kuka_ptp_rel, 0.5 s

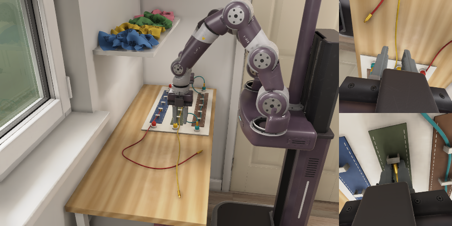R joints 26 28 33 86 0 33 64, 424 -369 24, 0 0 -100, -100 2 0, 14. L joints -11 19 5 120 0 36 100, 392 125 129, 0 0 -100, 100 -1 0, 30. Torso joints 646. Base. Camera 271 1200 713, 13 -88 -46, -99 -15 0

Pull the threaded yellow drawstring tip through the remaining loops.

R: PTP_REL {A1 -4.44, A2 -2.09, A3 1.29, A4 2.70, A5 -0.17, A6 -1.95, A7 4.59}
